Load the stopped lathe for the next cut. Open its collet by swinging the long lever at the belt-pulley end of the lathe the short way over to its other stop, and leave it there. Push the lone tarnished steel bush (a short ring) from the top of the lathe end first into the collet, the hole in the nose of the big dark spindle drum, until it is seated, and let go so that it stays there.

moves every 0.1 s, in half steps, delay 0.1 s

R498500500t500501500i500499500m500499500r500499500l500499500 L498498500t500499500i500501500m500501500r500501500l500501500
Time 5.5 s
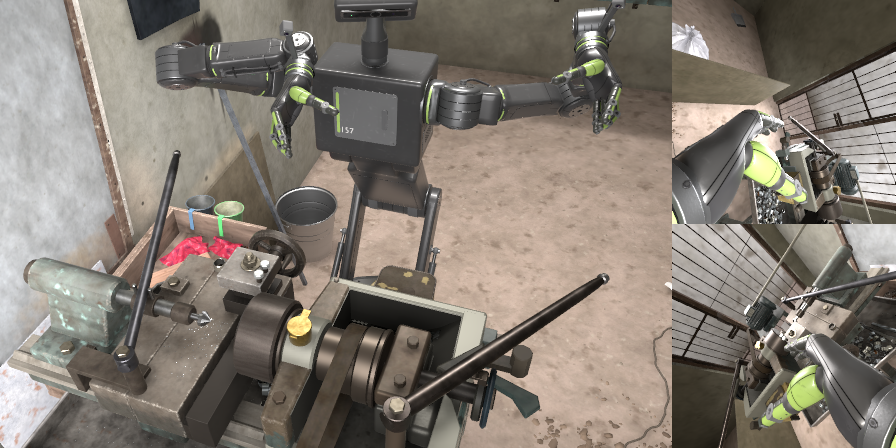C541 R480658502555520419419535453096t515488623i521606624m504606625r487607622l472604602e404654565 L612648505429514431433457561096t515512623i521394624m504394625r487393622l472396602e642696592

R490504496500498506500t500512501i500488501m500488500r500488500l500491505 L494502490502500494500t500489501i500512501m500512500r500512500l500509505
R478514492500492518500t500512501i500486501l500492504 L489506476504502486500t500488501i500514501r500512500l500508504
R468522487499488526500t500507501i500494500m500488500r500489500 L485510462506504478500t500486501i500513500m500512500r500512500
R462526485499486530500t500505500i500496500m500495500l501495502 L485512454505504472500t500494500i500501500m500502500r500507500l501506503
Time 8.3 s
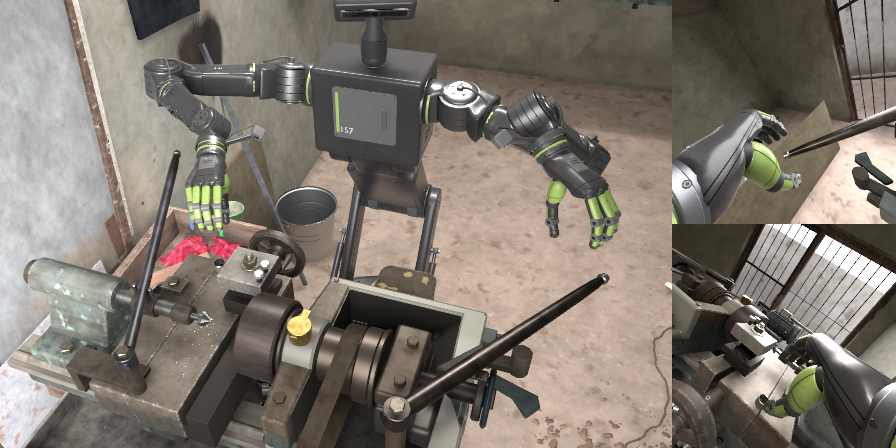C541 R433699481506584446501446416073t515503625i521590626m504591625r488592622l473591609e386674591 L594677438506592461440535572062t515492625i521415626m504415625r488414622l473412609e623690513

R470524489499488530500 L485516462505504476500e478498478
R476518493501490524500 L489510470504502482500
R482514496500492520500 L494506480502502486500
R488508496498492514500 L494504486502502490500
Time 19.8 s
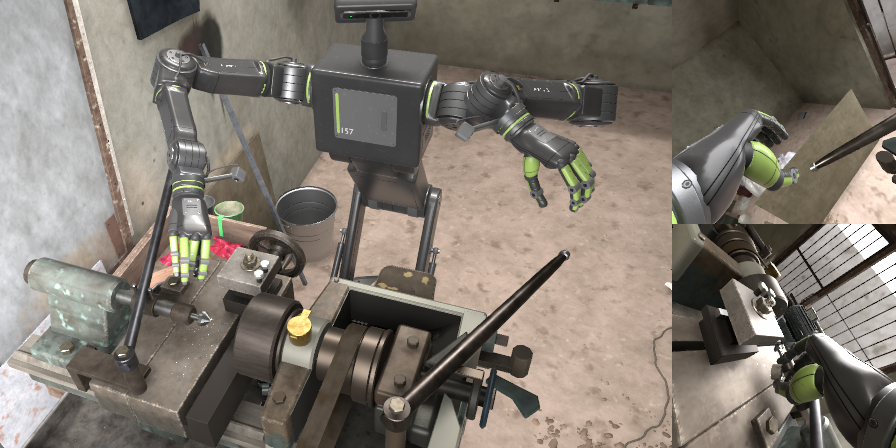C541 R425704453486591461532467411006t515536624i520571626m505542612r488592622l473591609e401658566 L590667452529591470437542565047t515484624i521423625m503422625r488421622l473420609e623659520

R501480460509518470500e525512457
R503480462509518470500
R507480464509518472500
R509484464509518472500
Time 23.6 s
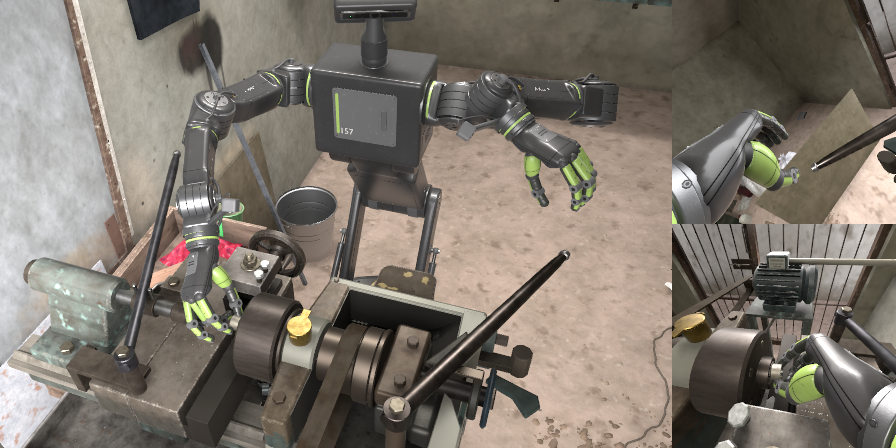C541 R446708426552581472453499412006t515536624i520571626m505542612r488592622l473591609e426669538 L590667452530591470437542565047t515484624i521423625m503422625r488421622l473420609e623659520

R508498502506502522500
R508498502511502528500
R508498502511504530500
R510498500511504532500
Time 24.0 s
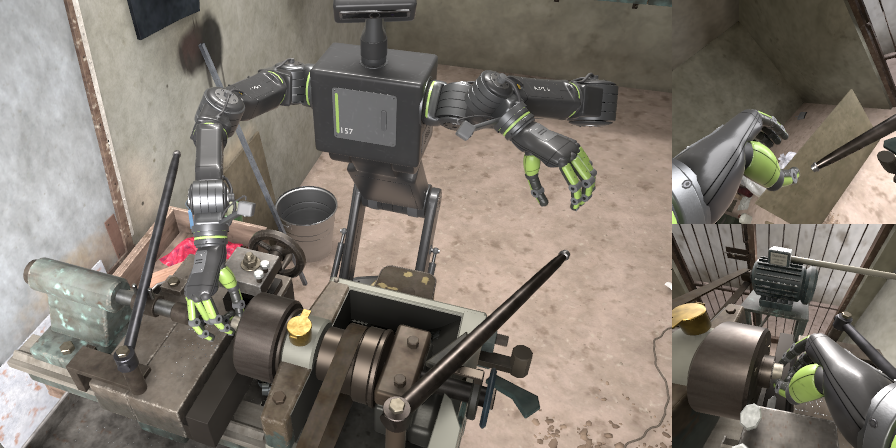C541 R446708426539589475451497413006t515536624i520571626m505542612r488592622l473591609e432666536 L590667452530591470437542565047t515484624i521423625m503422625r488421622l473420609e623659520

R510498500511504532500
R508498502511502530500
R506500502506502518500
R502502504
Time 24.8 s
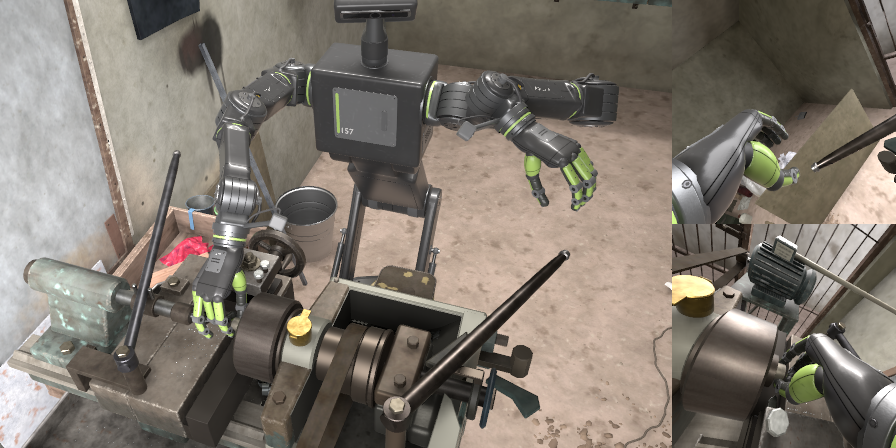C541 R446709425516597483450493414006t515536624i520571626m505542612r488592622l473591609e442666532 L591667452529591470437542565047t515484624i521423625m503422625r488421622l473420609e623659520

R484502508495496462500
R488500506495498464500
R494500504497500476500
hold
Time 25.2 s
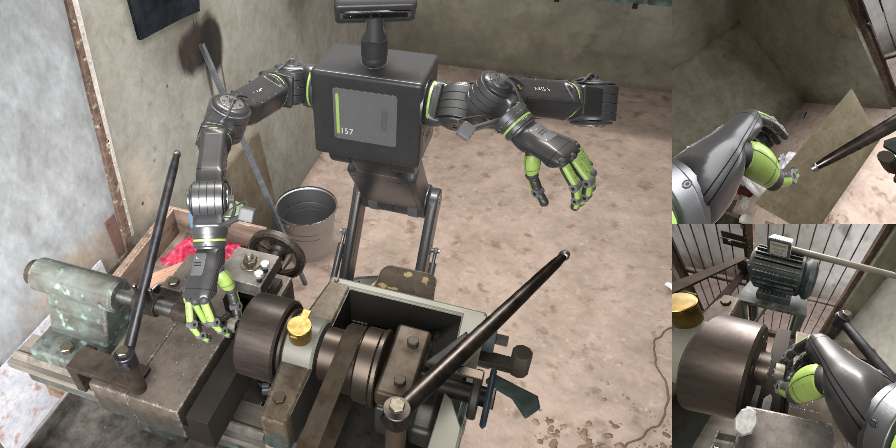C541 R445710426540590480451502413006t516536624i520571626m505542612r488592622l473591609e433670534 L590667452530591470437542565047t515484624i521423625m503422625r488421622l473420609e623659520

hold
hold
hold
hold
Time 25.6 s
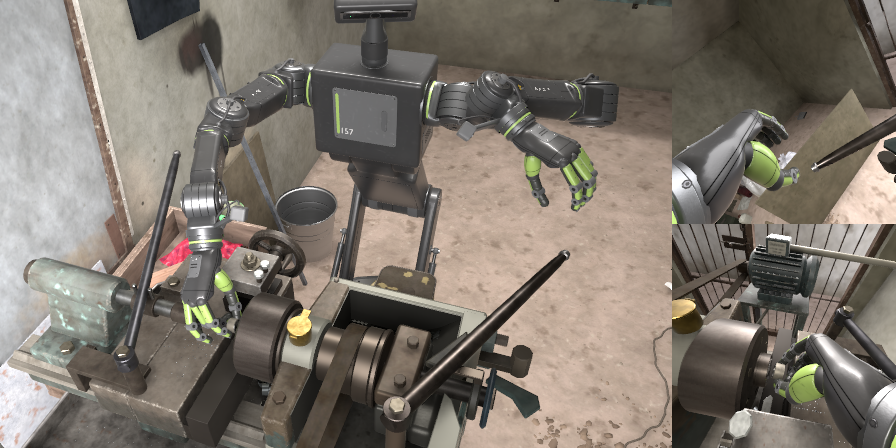C541 R445710426543588480451504413006t516536624i520571626m505542612r488592622l473591609e433671534 L591667452529591470437542565047t515484624i521423625m503422625r488421622l473420609e623659520

hold
hold
R502502504498500496500
R506506502496498494500
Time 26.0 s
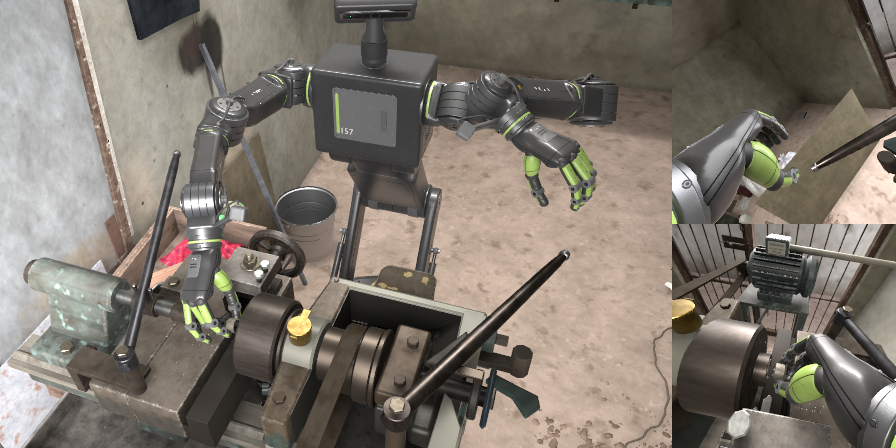C541 R444710426543588480451504413006t516536624i520571626m505542612r488592622l473591609e433671534 L590667452529591470437542565047t515484624i521423625m503422625r488421622l473420609e623659520

R504508500
R504504502500500498500
R504502504
R504502504t499499501i501495499
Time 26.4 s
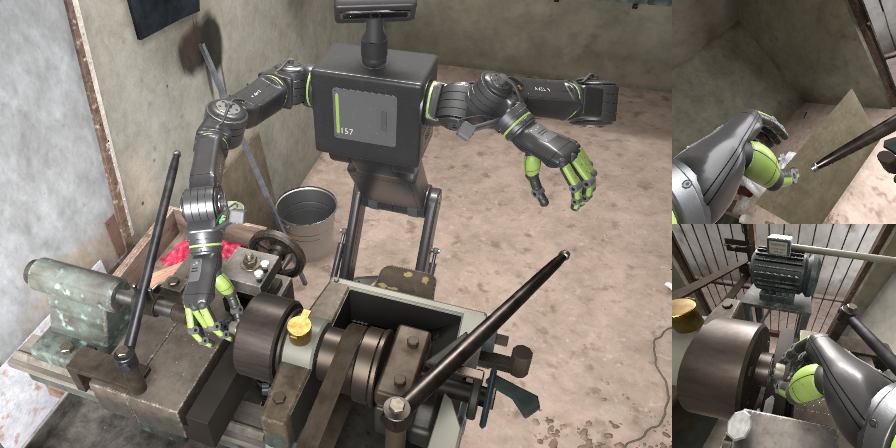C541 R446711425546586479452504412006t516536624i520571626m505542612r488592622l473591608e433673534 L590667452530591470437542565047t515484624i521423625m503422625r488421622l473420609e623659520

R504500504500500504500i502492498
R506498504502500508500t499501501i502491498
R506496504504502508500t500506499i501490497
R506496504502502508500t501509498i500491497
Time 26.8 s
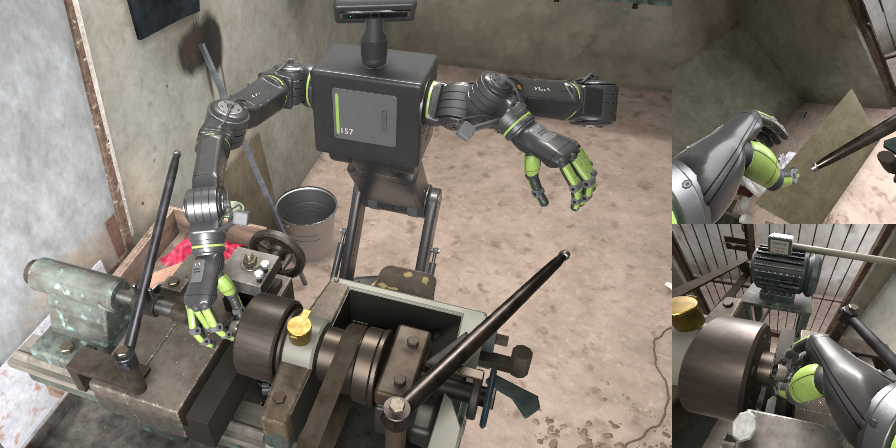C541 R446712425543588480452503413007t514532625i522568625m505542612r488592622l473592608e434672534 L590667452530591470437542565047t515484624i521423625m503422625r488421622l473420609e623659520

Rt501505498i499498499
R500496504500500502500t500501499i498506502
Rt500499500i496511503
Ri499507502
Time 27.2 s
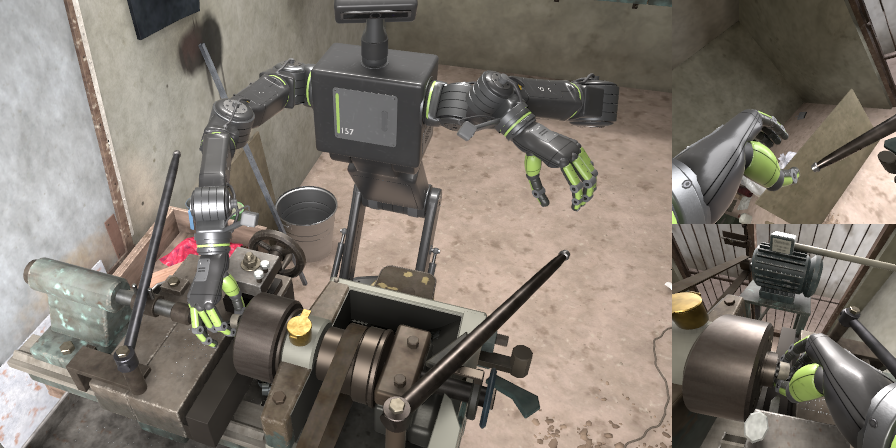C541 R447712425540590480451503413001t515537624i521562624m505542612r488592622l473591608e436672533 L591667452529591470437542565047t515484624i521423625m503422625r488421622l473420609e623659520

Ri501502500
Ri502498500
hold
hold
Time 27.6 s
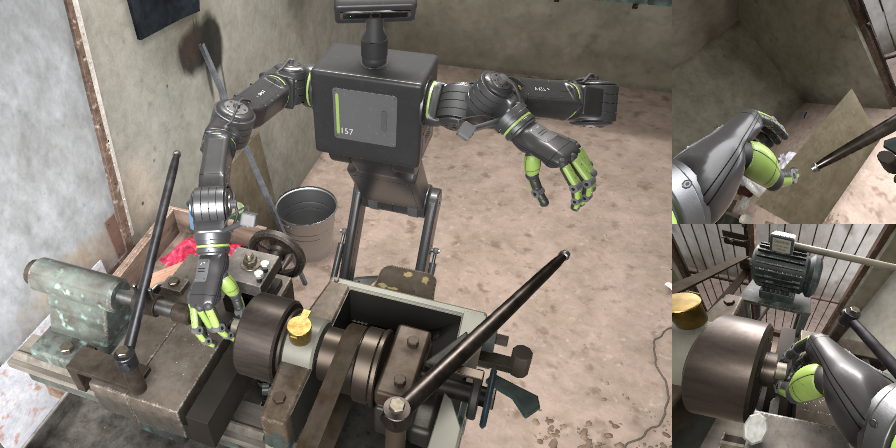C541 R447712425540590481451503413005t515535625i521569626m505542612r488592622l473591608e437672533 L591667452530591470437542565047t515484624i521423625m503422625r488421622l473420609e623659520

hold
Ri500498499
Ri499497498
Ri500505500m499505506
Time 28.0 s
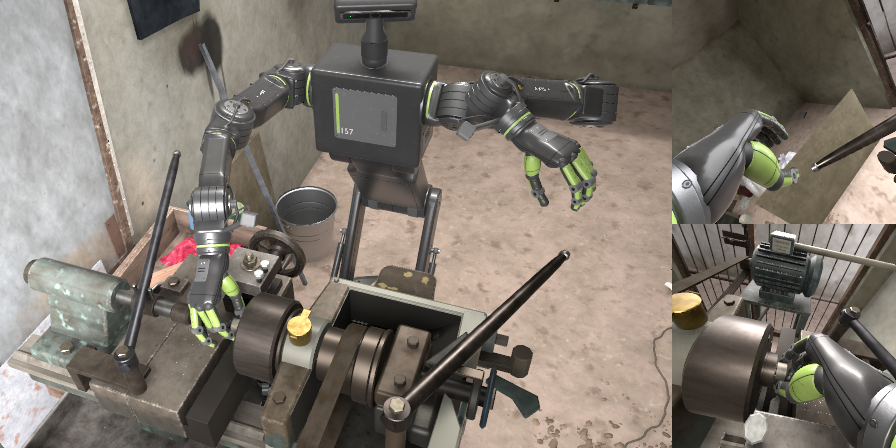C541 R447712425540590481451503413005t515535625i521568626m505542612r488592622l473591608e437672533 L591667452529591470437542565047t515484624i521423625m503422625r488421622l473420609e623659520

Ri500511501
Ri501507501m500505505
Ri500501500m500502503
Ri500497500
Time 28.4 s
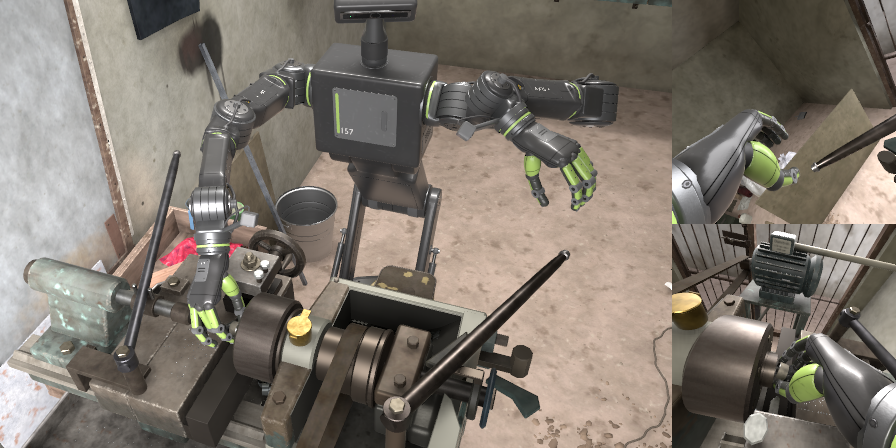C541 R447712425540590481451503413011t515535625i521575626m504547618r488592622l473591608e437672533 L591667452529591470437542565047t515484624i521423625m503422625r488421622l473420609e623659520

hold
hold
Ri500498500
Ri500497500
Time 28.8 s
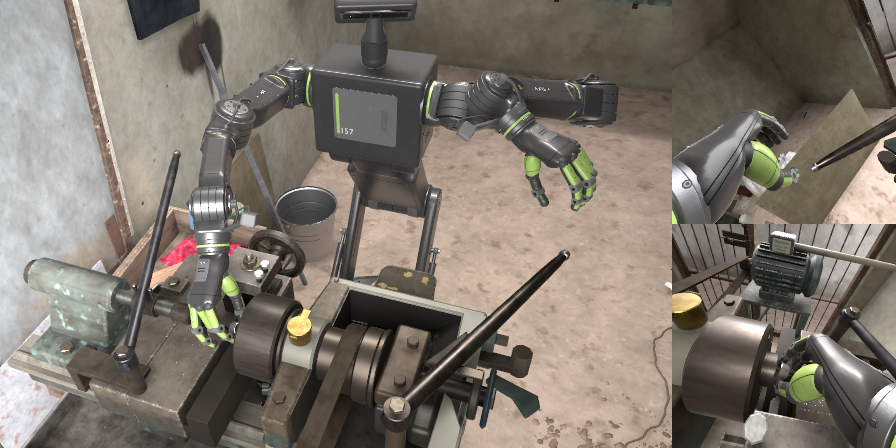C541 R447712425540590481451503413010t515535625i521573626m504548620r488592622l473591608e437672533 L591667452529591470437542565047t515484624i521423625m503422625r488421622l473420609e623659520

Rt500502498i500496500
Rt501504497
hold
Rt502508497
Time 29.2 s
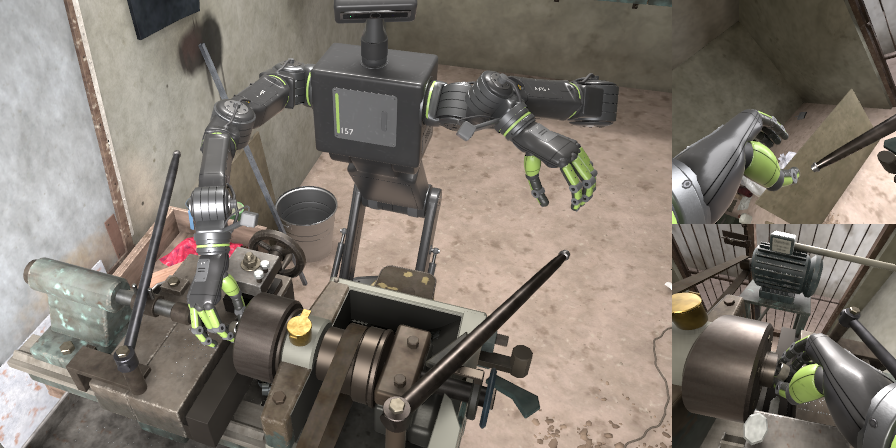C541 R447712425540590481451503413009t515535623i521572626m504548620r488592622l473591608e437672533 L591667452529591470437542565047t515484624i521423625m503422625r488421622l473420609e623659520

Rt502509498i500512501m500504504l499500500
Rt502510498l499500500
Ri500517499m500504503l500501500
Rt500498502i502517498m500504502
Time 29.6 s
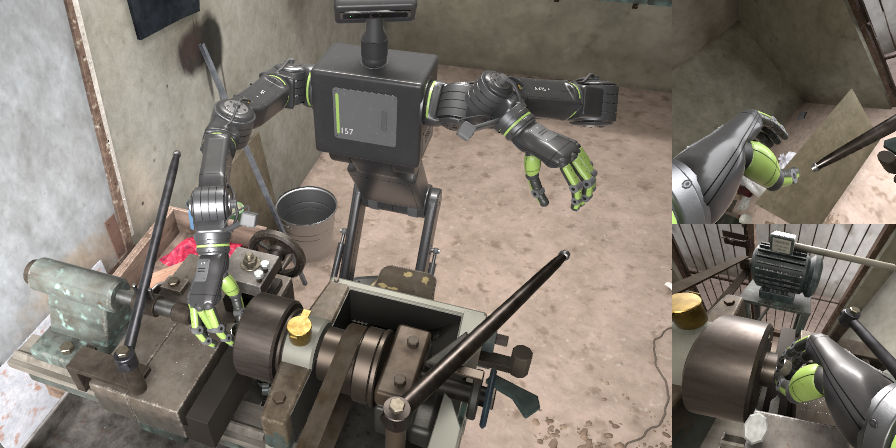C541 R447712425540590481451503413008t517543621i521581627m504551623r488592622l473590609e437672533 L591667452529591470437542565047t515484624i521423625m503422625r488421622l473420609e623659520

Rt498492503i502517497m500502500
Rt498491503i502517496m500500499
Ri501517495m500498499
Rt499497501i501516494
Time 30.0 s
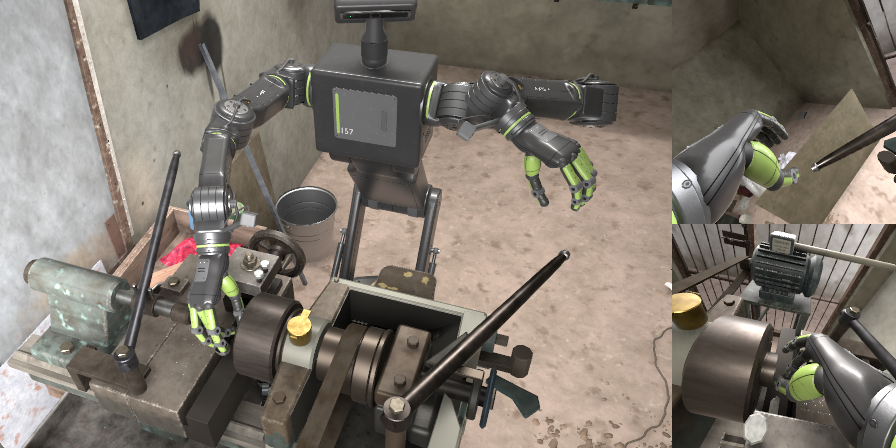C541 R447712425540590481451503413025t516539623i523603624m504554624r488592622l473592608e437672533 L591667452529591470437542565047t515484624i521423625m503422625r488421622l473420609e623659520

Ri501513493
Rt500499500i501509494
Ri501510493
Ri501512491
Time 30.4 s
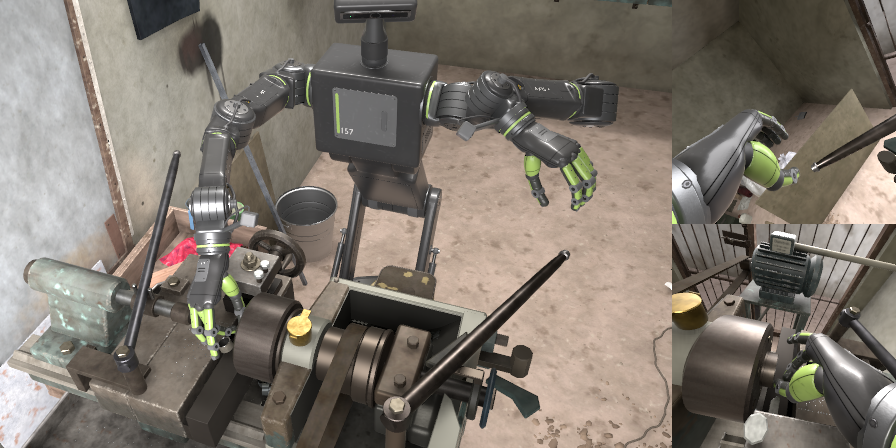C541 R447712425540590481451503413036t515536624i525621616m504552624r488592622l473592608e437672533 L591667452529591470437542565047t515484624i521423625m503422625r488421622l473420609e623659520

Ri501512490
R496490506i501511490
R492476506i501511489
R486460506496500500500
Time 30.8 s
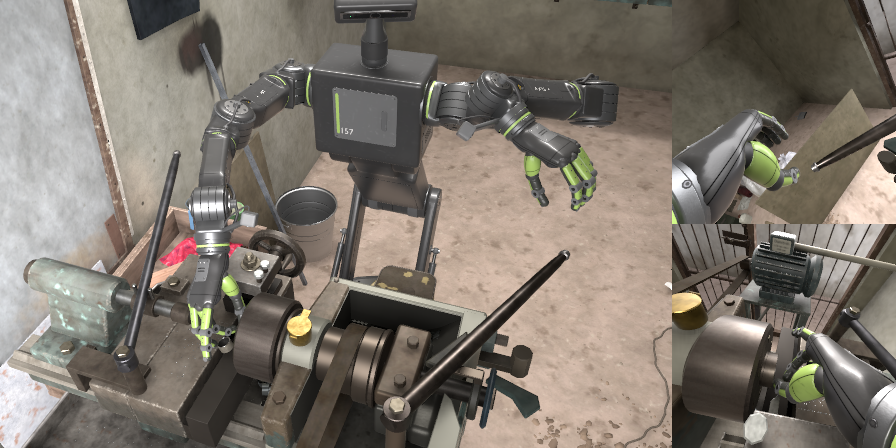C541 R447711425540590481451503413044t515535624i526636604m504552624r488592622l473592608e437672533 L591667452529591470437542565047t515484624i521423625m503422625r488421622l473420609e623659520

R480448512492500502500
R468448519492500504500
R460458521
R462472521498500500500
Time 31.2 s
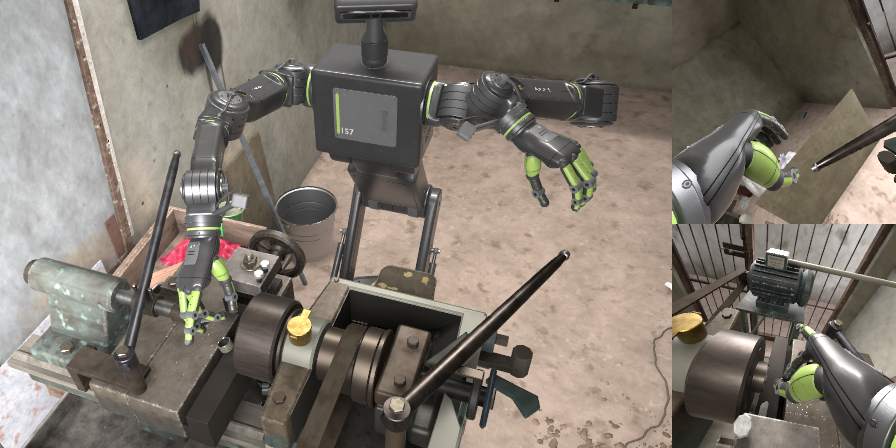C541 R443702426538590477451499413048t515535624i527643597m504552624r488592622l473592608e433667536 L591667452529591470437542565047t515484624i521423625m503422625r488421622l473420609e623659520

R470482517
R480488512
R490494508
hold
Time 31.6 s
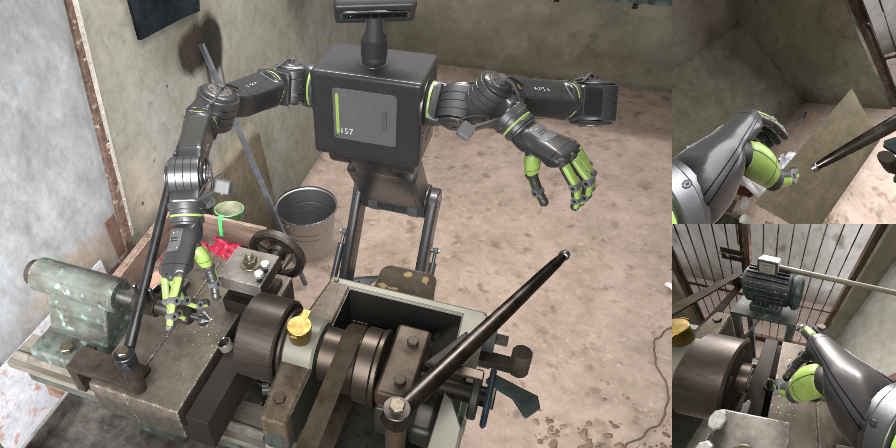C541 R436698429538589476451498413048t515535624i527643597m504552624r488592622l473592608e428665538 L590667452530591470437542565047t515484624i521423625m503422625r488421622l473420609e623659520

hold
hold
Rt500494500i499496505m501494495
Rt500491500i498495506m501492494
Ri497495506m500493494
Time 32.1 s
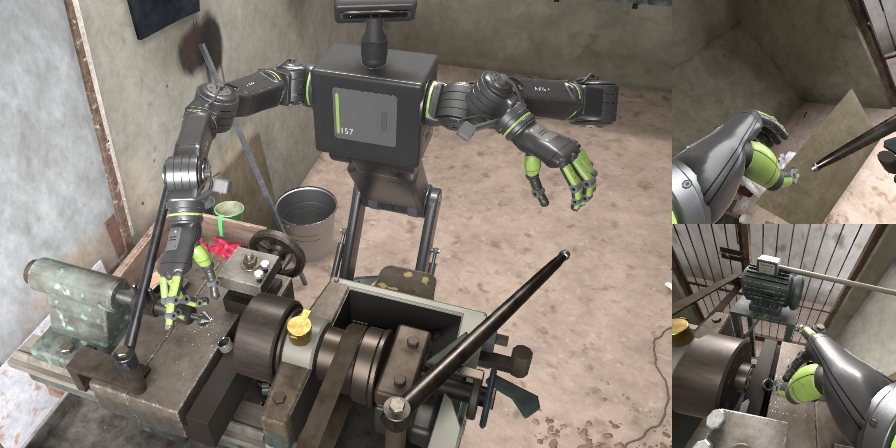C541 R436698429538589476451498413048t515532624i526641599m505548621r488592622l473592608e428665539 L591667452529591470437542565047t515484624i521423625m503422625r488421622l473420609e623659520

Ri497487511m500496494
Ri499486511m500497495
Ri500486510m500498496
Ri500485508
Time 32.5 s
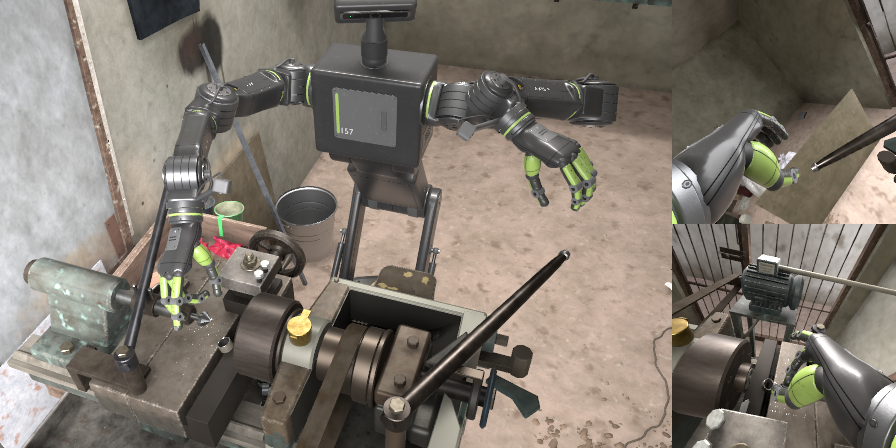C541 R436698429538589476451498413043t515526624i523627612m505542613r488592622l473592608e428665539 L591667452529591470437542565047t515484624i521423625m503422625r488421622l473420609e623659520

Ri499484507
Ri499484506
Ri499484505
Ri499483504
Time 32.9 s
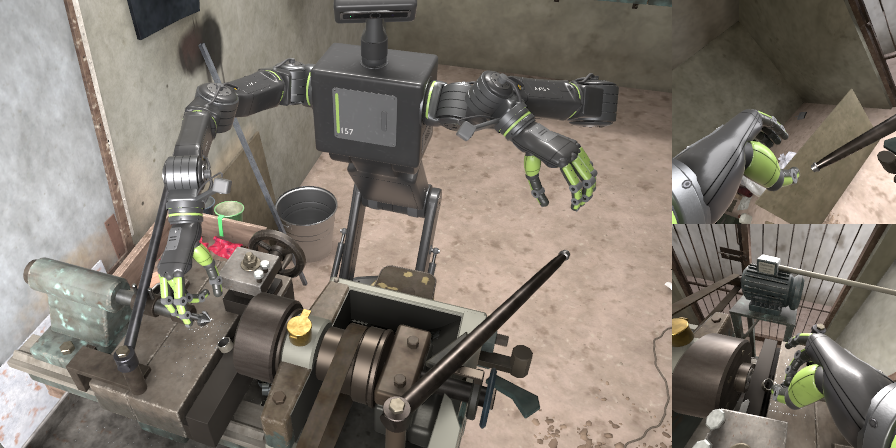C541 R436698429538589476451498413033t515526624i523607621m505541612r488592622l473592608e428665539 L591667452529591470437542565047t515484624i521423625m503422625r488421622l473420609e623659520

Ri499483502
R500500502i499485501
R508512494496498508500i499487501
R516526482492494516500i500490501
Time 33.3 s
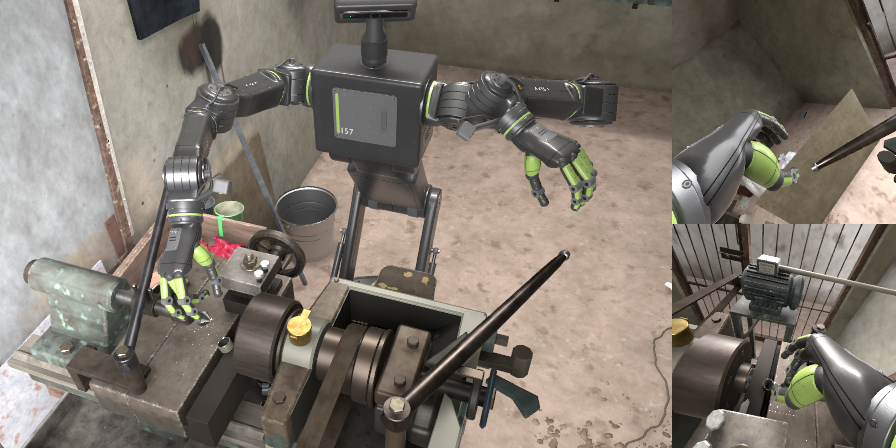C541 R436698428538590476451497413022t515526624i521585624m505541612r488592622l473592608e428665538 L590667452529591470437542565047t515484624i521423625m503422625r488421622l473420609e623659520

R521540474491490524500
R523550473491490528500i500498500
R518554486497488530500
R508552498503488528500
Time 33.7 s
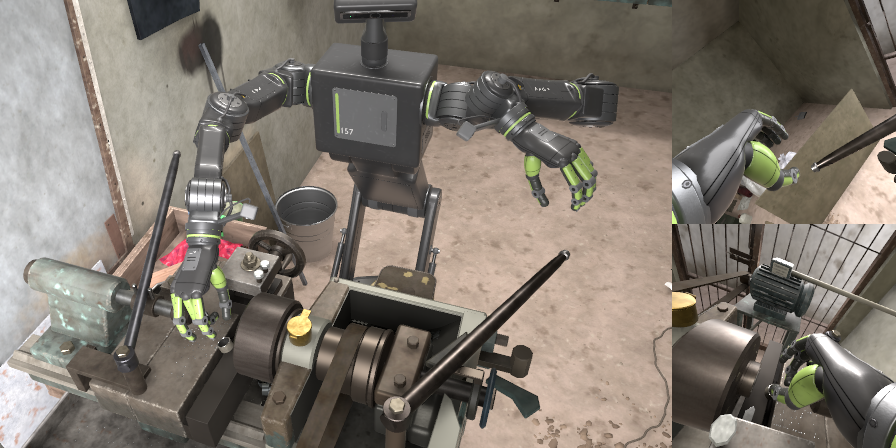C541 R440708422522594473459484410018t515526624i521578625m505541612r488592622l473592608e433669535 L591667452529591470437542565047t515484624i521423625m503422625r488421622l473420609e623659520

R496540508507490524500
R490526514510494518500
R490514516510496512500
R494508512508496508500
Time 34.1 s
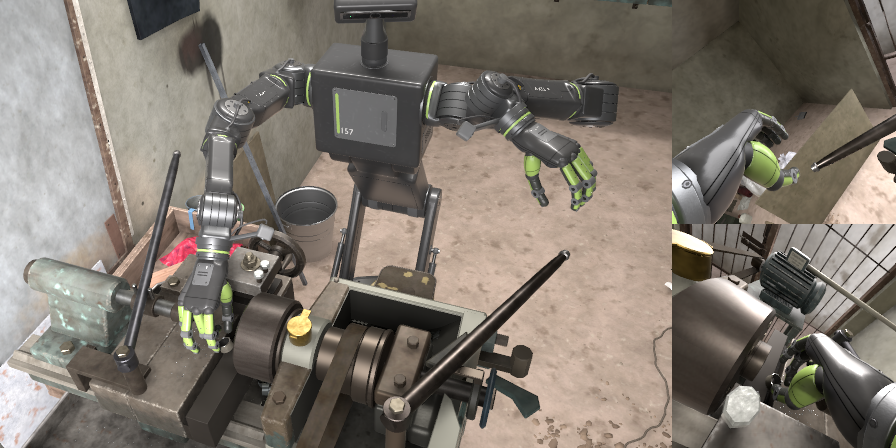C541 R439716424508598480468484407018t515526624i521578625m505541612r488592622l473592608e436672533 L590667452529591470437542565047t515484624i521423625m503422625r488421622l473420609e623659520

R494504510506498506500
R496504508504500504500
hold
hold
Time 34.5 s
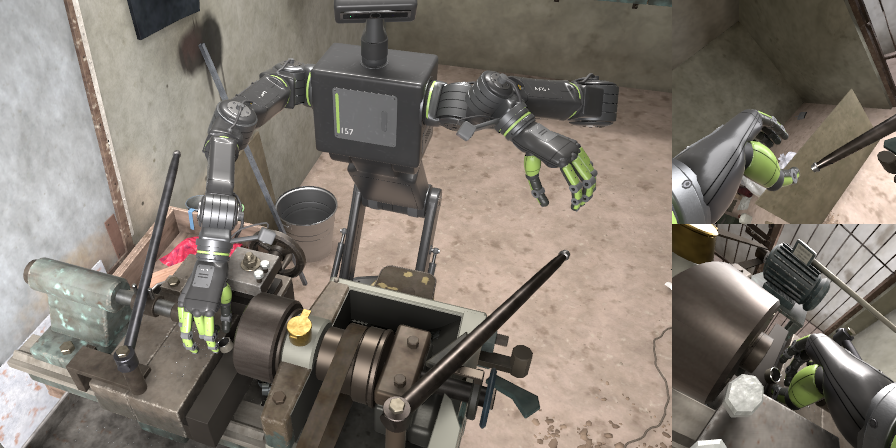C541 R438718425505599484470487406018t515526624i521578625m505541612r488592622l473592608e437672532 L591667452529591470437542565047t515484624i521423625m503422625r488421622l473420609e623659520

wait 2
R500502502
R502508502
R504510502
R502508504
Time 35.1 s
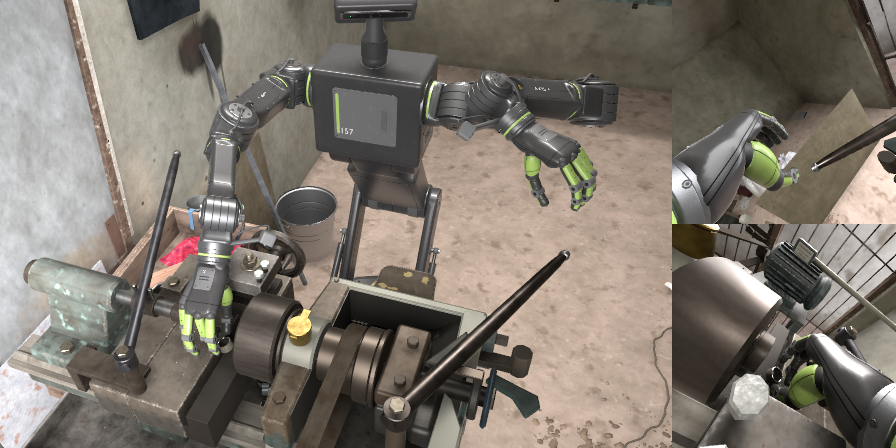C541 R439719424505599484470487406018t515526624i521578625m505541612r488592622l473592608e438673532 L591667452529591470437542565047t515484624i521423625m503422625r488421622l473420609e623659520

hold
hold
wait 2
Rt500506500i500493500
Rt500509500i500490500
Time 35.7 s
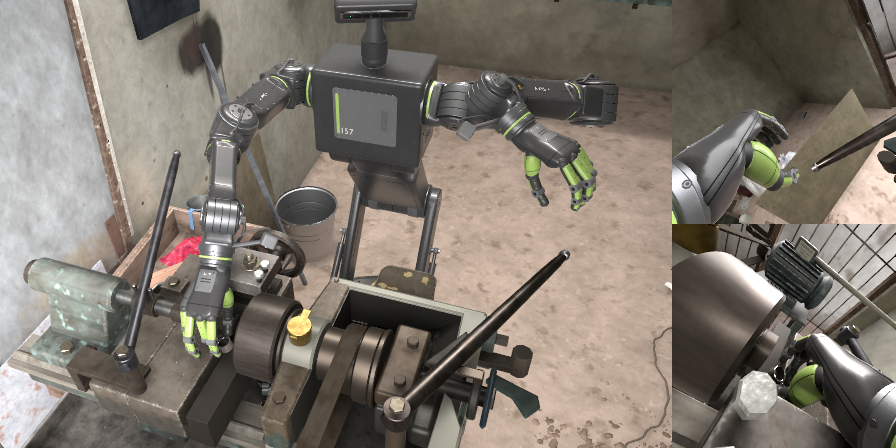C541 R439720424505599484470487406018t515526624i521578625m505541612r488592622l473592608e438674532 L591667452529591470437542565047t515484624i521423625m503422625r488421622l473420609e623659520

Ri500491500
hold
Rt500505500i500494500
Rt500508498i499491499
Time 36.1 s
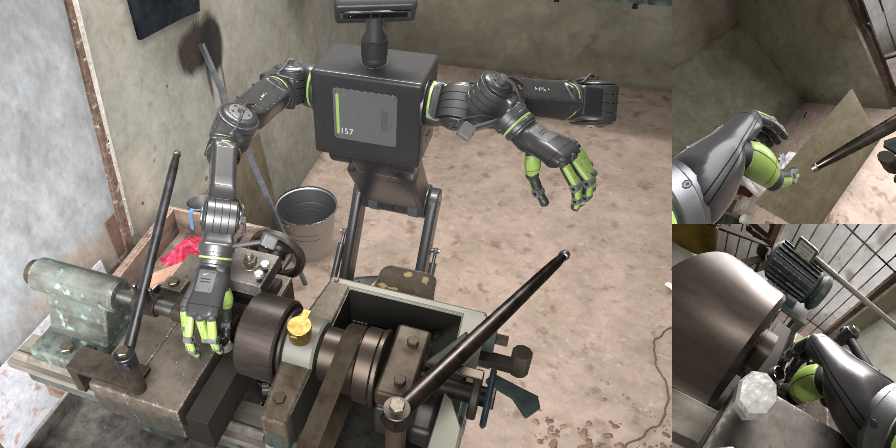C541 R439720424505599484470487406008t515533625i521570626m505541612r488592622l473592608e438674532 L591667452529591470437542565047t515484624i521423625m503422625r488421622l473420609e623659520

Rt501511497i499489498
Rt501514495i499487497
Rt502515495i499486496
Ri499485496
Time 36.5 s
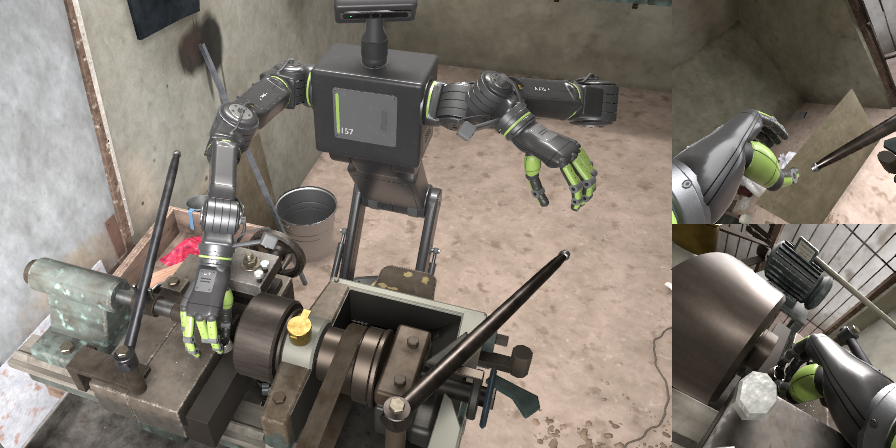C541 R439720424505599484470486406006t514534625i521569626m505541612r488592622l473592608e438674532 L591667452529591470437542565047t515484624i521423625m503422625r488421622l473420609e623659520

hold
hold
R502490504
R506478502
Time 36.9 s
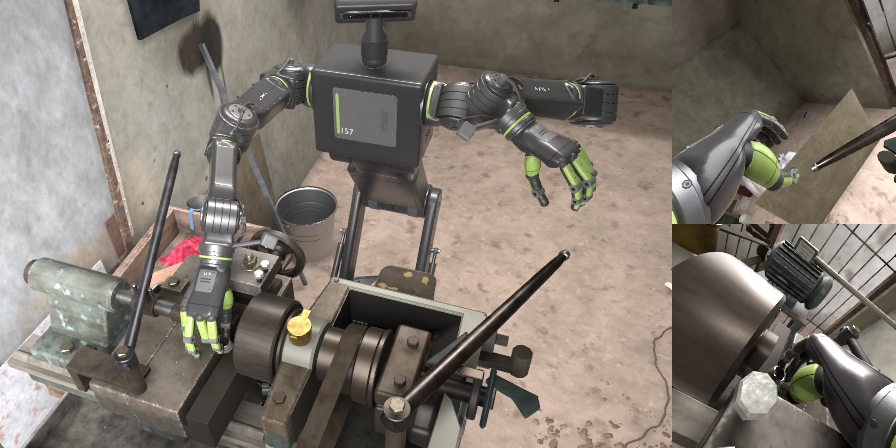C541 R439720424505599484470487406006t514534625i521569626m505541612r488592622l473592608e438674532 L591667452529591470437542565047t515484624i521423625m503422625r488421622l473420609e623659520

R510460498500498502500
R512446496
R508430500500498504500
R504420510500496508500
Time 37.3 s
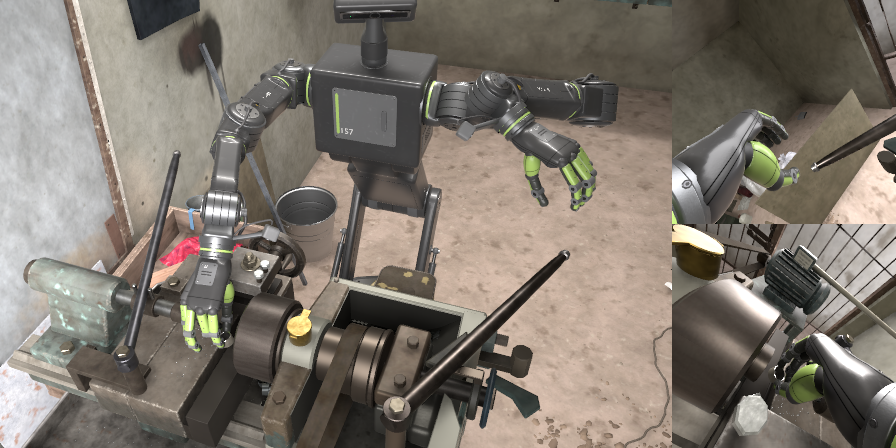C541 R441713423504599485471487405006t514534625i521569626m505541612r488592622l473592608e444673530 L590667452530591470437542565047t515484624i521423625m503422625r488421622l473420609e623659520

R503420526502492512500e496464508
R499422544504490516500e451452525
R497428560504488520500e427442540
R498440574504484522500e425438550
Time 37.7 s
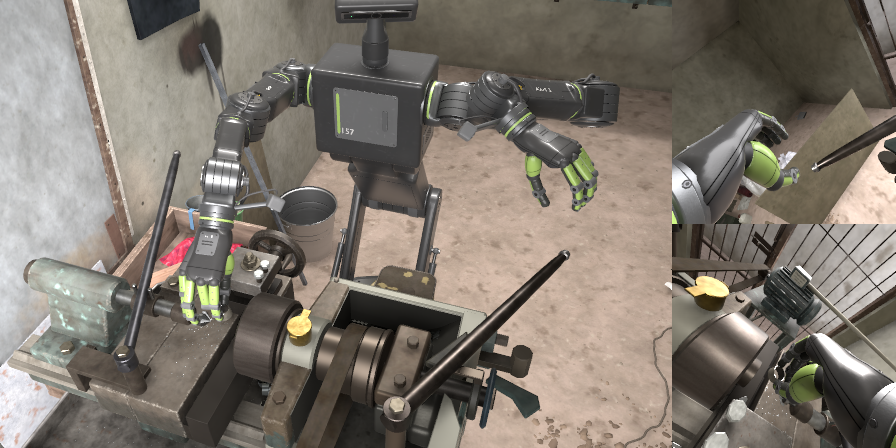C541 R441696427497599487477486404006t514534625i521569626m505541612r488592622l473592608e443665532 L591667452529591470437542565047t515484624i521423625m503422625r488421622l473420609e623659520

R502464578506484522500e435448551
R502488578506486520500
R503506562506490514500
R501516544504494510500
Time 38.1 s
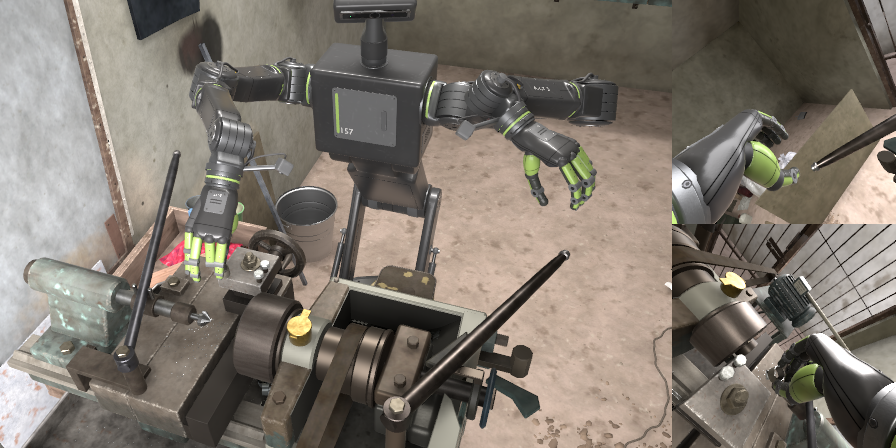C541 R441688442482598489489487401006t514534625i521569626m505541612r488592622l473592608e427653544 L590667453529591470437542565047t515484624i521423625m503422625r488421622l473420609e623659520

R499520524
R498516512
R498510506
R498502504502500500500
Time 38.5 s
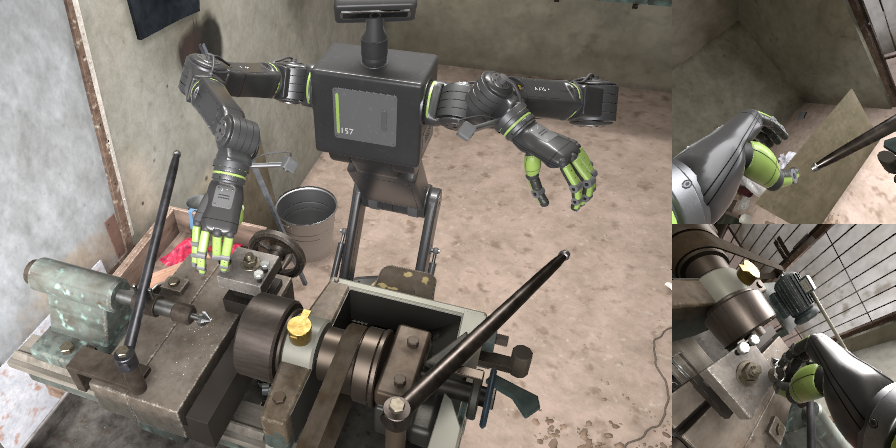C541 R441692448477597490493488401006t514534625i521569626m505541612r488592622l473592608e422652548 L591667452529591470437542565047t515484624i521423625m503422625r488421622l473420609e623659520

hold
R500498504
hold
hold
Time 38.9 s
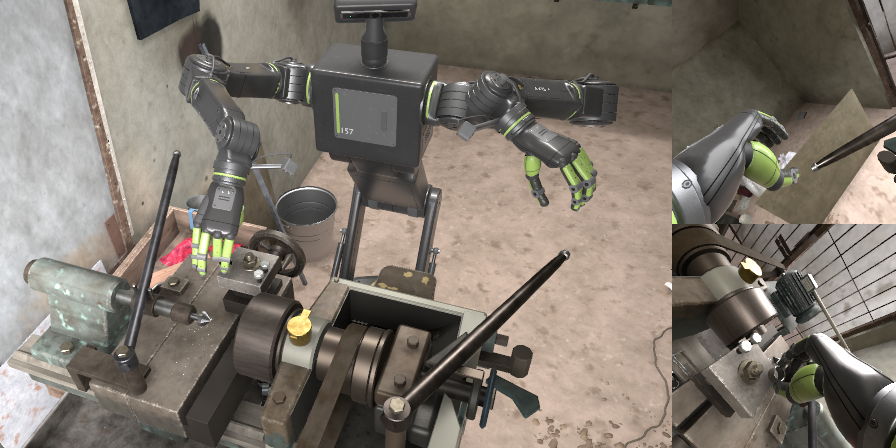C541 R441692448477597491493489401006t514534625i521569626m505541612r488592622l473592608e422652547 L591667452529591470437542565047t515484624i521423625m503422625r488421622l473420609e623659520

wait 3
R498502502498500496500
R500504500
R498504502500500496500
R500502502
